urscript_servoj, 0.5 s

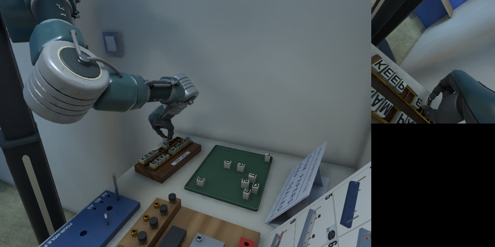R joints -21 57 -9 113 90 -62 -110, 304 -217 71, 31 14 -94, -38 92 1, 7, tips 15 31 124, 16 61 125, 7 45 63, -10 42 56, -22 42 51. Torso joints 832. Base. Camera -39 -849 439, 51 76 -41, 82 -57 -2
servoj([-0.3681, 0.9923, -0.1606, 1.9762, 1.5630, -1.0840, -1.9199])
rq_move(237)
set_thumb([0.015, 0.031, 0.124])
set_index([0.016, 0.061, 0.125])
set_middle([0.007, 0.045, 0.063])
set_ring([-0.010, 0.042, 0.056])
set_little([-0.022, 0.042, 0.051])
set_torso([0.832])
set_base([0.000, 0.000, 0.0000])

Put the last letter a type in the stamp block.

servoj([-0.2182, 0.9856, -0.2431, 1.9114, 1.5644, -1.2029, -1.7528])
rq_move(255)
set_thumb([0.016, 0.042, 0.121])
set_index([0.017, 0.050, 0.122])
set_middle([0.007, 0.044, 0.063])
set_ring([-0.010, 0.041, 0.057])
set_little([-0.021, 0.042, 0.051])
set_base([0.000, 0.000, -0.0002])
